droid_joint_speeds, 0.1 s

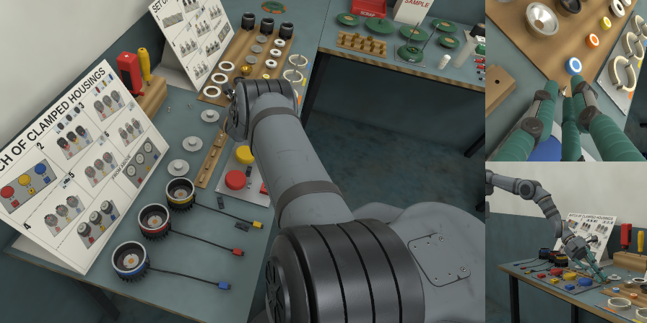R joints -33 98 94 53 51 -31 71, 391 -549 843, 4 -81 -58, 3 -58 81, 19. Torso joints 873. Base. Camera 272 199 1521, 10 -62 -78, -95 -28 10

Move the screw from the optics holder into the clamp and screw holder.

[0.43, -0.33, 0.15, -0.19, 0.05, 0.04, -0.10, 0.85, 0.000, 0.000, 0.000, 0.00]
